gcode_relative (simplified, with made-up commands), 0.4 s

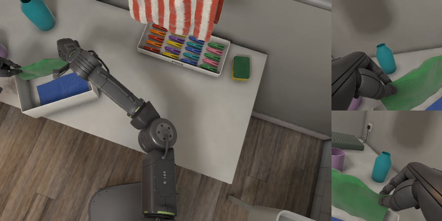R 698 45 182, 12 47 -87, 95 22 24, 0, tips 10 32 105, 16 43 106, 5 38 53, -9 36 47, -18 35 43. L 669 193 184, 25 -42 -87, -97 -7 -24, 0, tips 14 -31 106, 14 -43 105, 5 -38 54, -9 -36 47, -18 -35 43. Camera 269 -253 970, 24 -4 -97, -13 -99 1

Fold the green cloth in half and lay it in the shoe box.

T1 G91 G1 X6.6 Y2.8 Z-55.9 A-9.2 B-0.8 C5.2 S0.0
T1 M100 (index) 0.4 -1.1 -0.9
T2 G91 G1 X8.0 Y-0.7 Z-55.2 A8.9 B2.4 C-4.8 S0.1
T2 M100 (thumb) 1.0 -2.1 -1.9
T2 M100 (index) 1.1 2.9 -2.0
T2 M100 (middle) 0.0 0.0 -1.1
